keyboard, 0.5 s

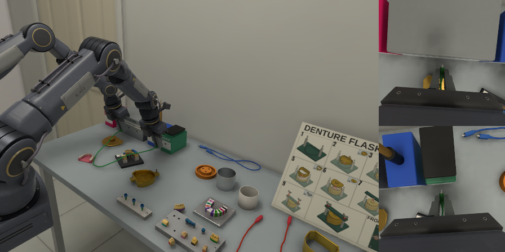R -100 590 1078, 19 95 23, 78 0 -62, 10. L -277 591 1219, 19 95 24, 78 0 -62, 10. Base. Camera 647, 2 42 91, 100 -5 0

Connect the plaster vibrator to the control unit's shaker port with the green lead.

R> f3 x10 L> a1 f3 x10
